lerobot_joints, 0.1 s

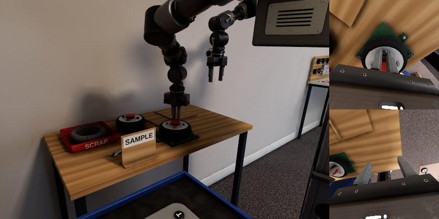R joints 95 44 -116 118 -68 -7 -3, 440 -300 1067, 0 0 -100, -26 -96 0, 70. L joints 72 -4 -112 68 -64 -9 88, 484 3 913, 0 0 -100, -97 -25 0, 13. Torso joints 946. Base. Camera -46 770 1255, 59 -75 -30, -79 -62 1
{"right_j1.pos": 94.7, "right_j2.pos": 43.6, "right_j3.pos": -116.0, "right_j4.pos": 117.7, "right_j5.pos": -68.2, "right_j6.pos": -7.3, "right_j7.pos": -2.9, "right_grip.pos": 64, "left_j1.pos": 72.0, "left_j2.pos": -4.5, "left_j3.pos": -112.5, "left_j4.pos": 67.7, "left_j5.pos": -64.0, "left_j6.pos": -8.9, "left_j7.pos": 88.2, "left_grip.pos": 11, "t1.pos": 945.8, "forward.pos": 0.0, "left.pos": 0.0, "turn_left.pos": 0.0}

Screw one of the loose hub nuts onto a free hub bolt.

{"right_j1.pos": 94.7, "right_j2.pos": 43.6, "right_j3.pos": -116.0, "right_j4.pos": 117.6, "right_j5.pos": -68.2, "right_j6.pos": -7.3, "right_j7.pos": -2.9, "right_grip.pos": 64, "left_j1.pos": 72.9, "left_j2.pos": -4.9, "left_j3.pos": -114.7, "left_j4.pos": 68.1, "left_j5.pos": -62.5, "left_j6.pos": -7.4, "left_j7.pos": 81.4, "left_grip.pos": 25, "t1.pos": 945.8, "forward.pos": 0.0, "left.pos": 0.0, "turn_left.pos": 0.0}
